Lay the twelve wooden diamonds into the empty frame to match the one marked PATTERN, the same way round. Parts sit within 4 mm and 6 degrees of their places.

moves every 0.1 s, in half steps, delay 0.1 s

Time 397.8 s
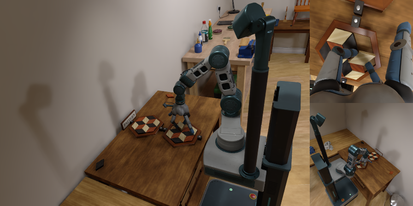C533 R503728526491599495585510552039t500472658i618500643m500530658r382500643e561616512

R496510498
R498514500
R501510496
R503506494
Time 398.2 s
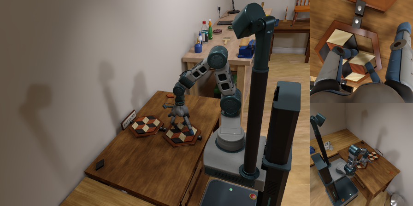C533 R502730526491599495585510553039t500472658i618500643m500530658r382500643e559617513

R504504497495500509500
R506506503488500517500
R504504502490500513500
hold
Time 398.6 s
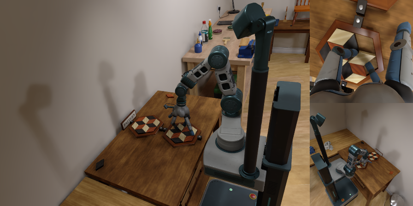C533 R503731525485599491584517552039t500472658i618500643m500530658r382500643e561617513

R500500500500500502500
hold
hold
R498500498t500502499m500495498
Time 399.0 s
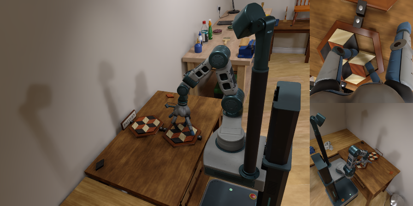C533 R503731525483598490583520552039t500472658i618500643m500530658r382500643e562617514

R496500498t500501500m500498500
Rt500499500m500501500
R496498499t500497500m500503500
R496492498t500495500m500505500
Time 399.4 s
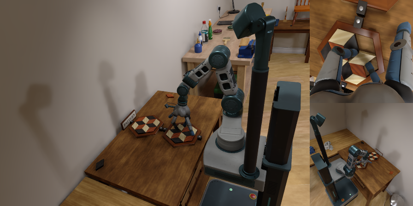C533 R502731525483598490583520552041t500471658i618500643m500531659r382500643e562617514

R498484500t500488500i503500498m500511499r497500498
R503476510500502500500t500490500i504500496r496500496
R505468525500504498500i505500496m500505499r495500496
R508464547501504496500
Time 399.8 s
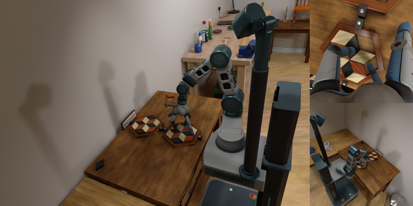C533 R502727526483598490584520551062t500460658i621500641m500541658r379500641e565616513

R514466566502506496500i502500498r498500498
R517470587502508496500
R518472597503510494500i501500499r499500499
R519474603503510492500
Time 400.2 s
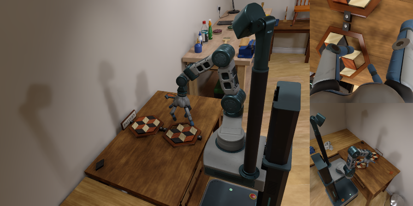C533 R505721539484598492586518548063t500459658i623500639m500541658r377500639e566616514

R519478603505510495500
R521484601505510495500
R521492601503512494500
R517498601503512494500e482522550
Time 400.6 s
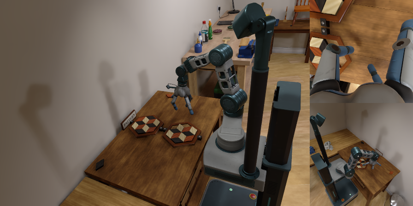C533 R510716561488599495590513542063t500459658i624500638m500541658r376500638e564618521

R517500601505510493500e482526550
R521500601505510493500
R519500603505510495500
R519500603503510494500
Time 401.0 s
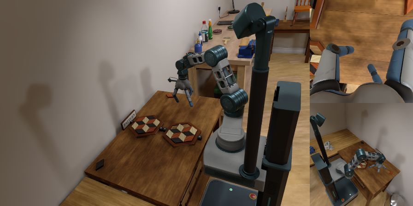C533 R515715583493600497593508535063t500459658i624500638m500541658r376500638e560623533

R519500601503510494500
R519500601505510495500
R518500599505510495500
R515500587503510494500
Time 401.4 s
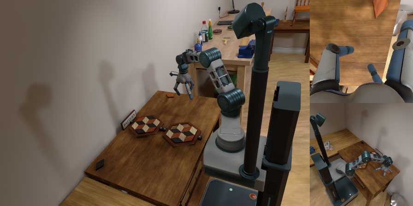C533 R520715608497600499596503527063t500459658i624500638m500541658r376500638e554633549

R511500570503508494500
R506500547
R505500527504502499500
R502500512
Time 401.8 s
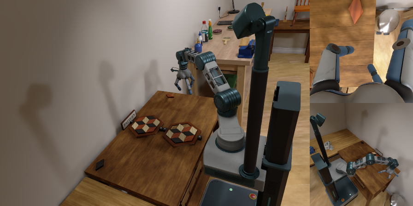C533 R522715620500600499597501523063t500459658i624500638m500541658r376500638e551639555

hold
hold
hold
R500498500
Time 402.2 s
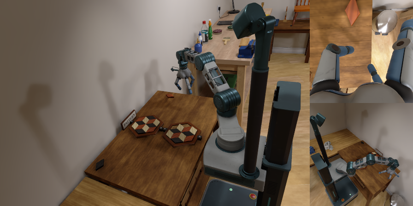C533 R523716622500600501598500522063t500459658i624500638m500541658r376500638e550639556

R500488500e504496502
R500474500e504480502
R500462500e502464502
R498462500e500460502
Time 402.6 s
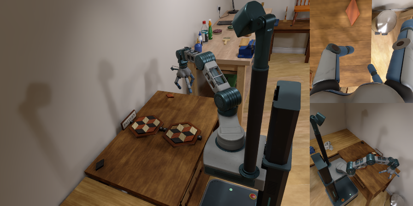C533 R523713622500600501598500522063t500459658i624500638m500541658r376500638e551638556

R498472500e500470502
R502486500e500484500
hold
hold
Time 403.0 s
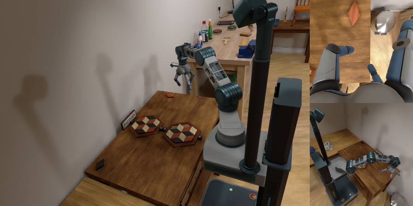C533 R523707622500600501598500522063t500459658i624500638m500541658r376500638e551631556

hold
hold
B505500506
B515500520
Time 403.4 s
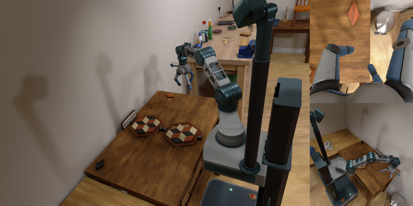C533 R522706622500600501597500522063t500459658i624500638m500541658r376500638e550631556

R494502499 B524501535
B526501539
R496500498 B519501528
Rt500501500
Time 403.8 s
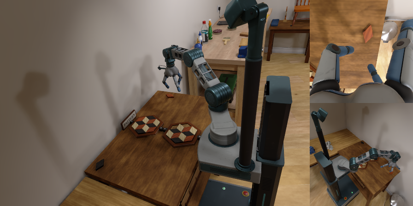C533 R497707620500600501595500532063t500459658i624500638m500541658r376500638e535631557

R508498501
R506498501
hold
hold
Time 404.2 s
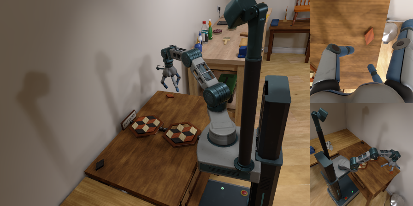C533 R497707620500600501595500532062t500460658i624500638m500541658r376500638e532631557

hold
R498506504
R495514511
R491526521
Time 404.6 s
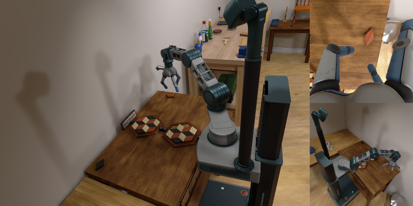C533 R496708621500600501595500532062t500460658i624500638m500541658r376500638e531631557

R488538529
R483550538
R481556542500500500500
R483556538
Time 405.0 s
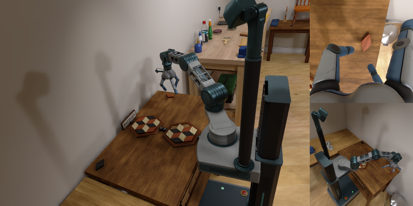C533 R493718629500600500595500532062t500460658i624500638m500541658r376500638e525643565

R488552531
R491542521
R494532513
R497518506
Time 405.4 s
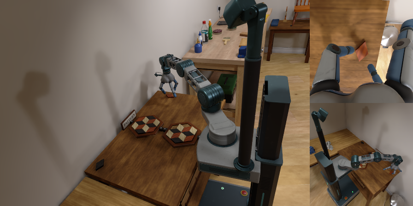C533 R491727633500600500595500532062t500460658i624500638m500541658r376500638e522652568

hold
hold
hold
hold
R500514500500502500500t500506500m500495500
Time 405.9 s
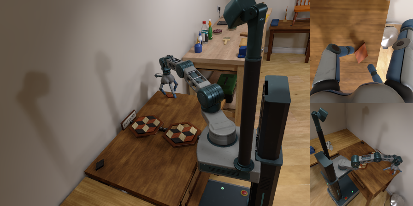C533 R491728634500600500595500532062t500460658i624500638m500541658r376500638e522653569

R500530500
R498534500t500506500m500495500
R500526498t500506500m500495500
R500516498t500506500m500495500
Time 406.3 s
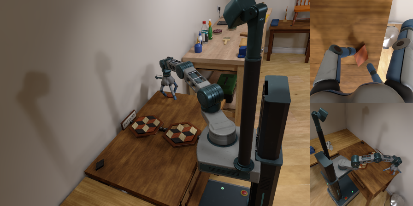C533 R491733634500600500595500531052t500466658i624500638m500537657r376500638e521655569

R500508500t500506500m500495500
Rt500506500m500495500
Rt500506500m500495500
R500500500t500502499m500497499
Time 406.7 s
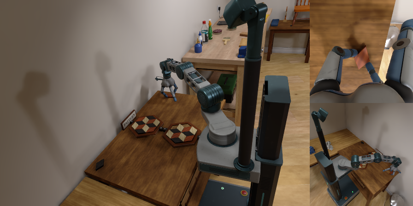C533 R491735633500600500595500531039t500473659i624500638m500532658r376500638e521656569

Rt500503498i498500502m500495498r502500502
Rt500502498i496500503r504500503
Ri496500504r504500504
R500498500i496500503r504500503
R500492500i494500505r506500504
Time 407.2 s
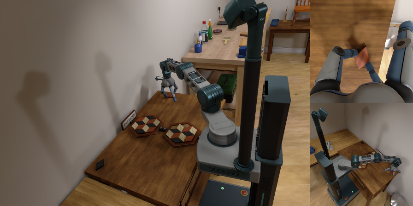C533 R491735634500600500595500531039t500473657i620500642m500531658r380500642e521656569

R501482494500498500500i496500503r504500503
R502472482500494500500i495500503r505500503e515472490
R501466464500486500500e521450478
R502464440498478502500
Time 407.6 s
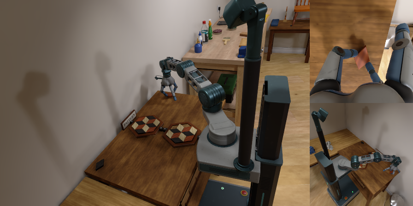C533 R491731631500600500594500534039t500473657i615500646m500531658r385500645e522653568

R501468415498470502500
R505474400498466502500
R505482394498462502500
R504488392496462501500
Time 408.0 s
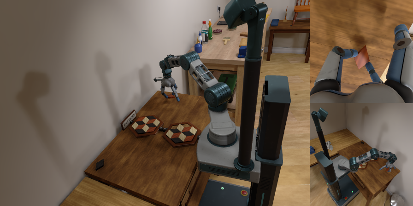C533 R491725613499600500584501554039t500473657i613500646m500531658r387500646e529636558

R502494389496462501500e531454443
R502498391496460501500
R504498392496460501500
R502500391496462501500
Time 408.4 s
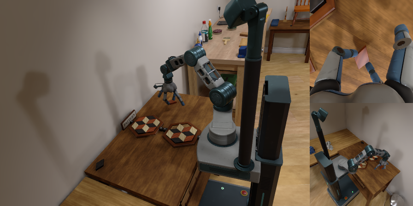C533 R492724589498600498565503576039t500473657i613500646m500531658r387500646e535625546

R502500391496462501500
R504500392496462501500
R501500393496460499500
R501500393496460499500
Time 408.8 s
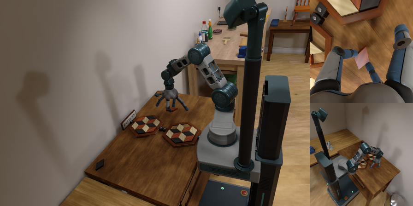C533 R492724563498600496537505593039t500473657i613500646m500531658r387500646e540616531

R502500391496462499500e516486456
R504502392496462499500
R505506400496464499500
R500512417496470499500
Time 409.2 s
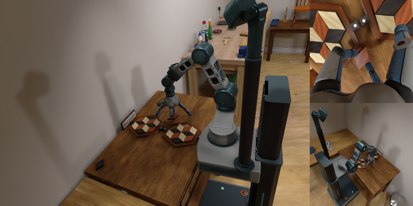C533 R493724543499600494513506599039t500473657i613500646m500531658r387500646e542613524

R500514439496478499500
R501512462498486500500
R501508480498494500500
R499504492
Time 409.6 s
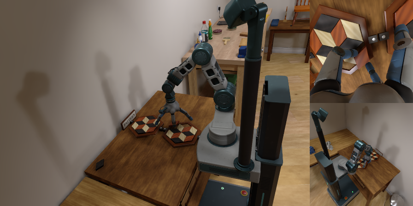C533 R493727531500600493498507600039t500473657i613500646m500531658r387500646e542612520

hold
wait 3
R502502498
R502504496
R500510498
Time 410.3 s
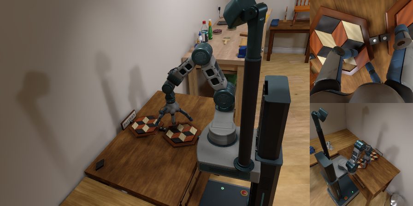C533 R493728531500600492498508600039t500473657i613500646m500531658r387500646e541612519

R500514498
R501512496
R503506494
R502502498498500502500
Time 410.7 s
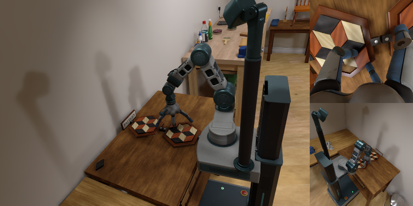C533 R493730530500600492498508600039t500473657i613500646m500531658r387500646e540613520

R500500502494500501500
hold
hold
R500500500
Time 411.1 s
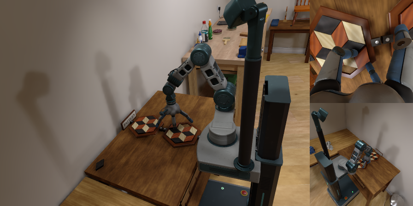C533 R493730530500599489498511599039t500473657i613500646m500531658r387500646e540613521

hold
Rt500502500m500497499
R500500498t500501500m500499500
Rt500499500m500501500
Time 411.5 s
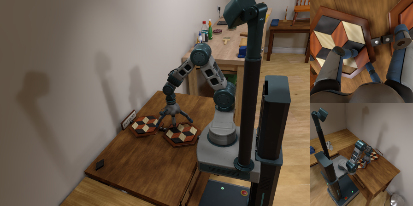C533 R493730530500599489498511599040t500473658i613500646m500531658r387500646e540613521

R501500496t500497500m500503500
R501498496t500495500m500505500
R501492496t500488500i505500497m500509500r495500496
R498484498i508500494m500507500r492500494
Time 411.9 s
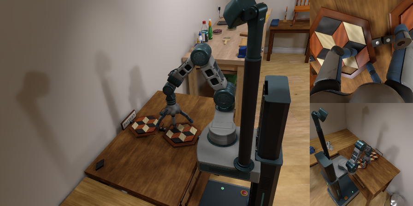C533 R493730529500599489498511599051t500467658i614500646m500536658r386500646e540613520

R489476495i508500494r491500494
R477472487500496500500i506500495
R455478476500492500500i504500497r497500497
R434488465500490498500r498500498
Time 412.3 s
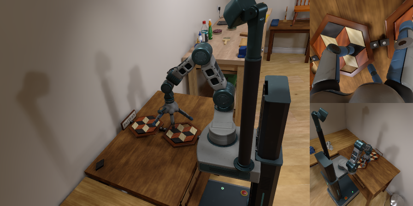C533 R489725527500599489496511599062t500460658i622500640m500541658r378500640e541611519

R415496455502486498500
R406498450504484501500
R402500447504484501500
R402500447502486500500e426528483
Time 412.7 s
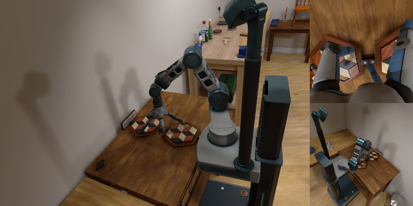C533 R471724518502600491486509599062t500460658i624500638m500541658r376500638e528614517

R402500447502486502500
R404500448502484502500
R402502447504484502500
R400502447504484502500
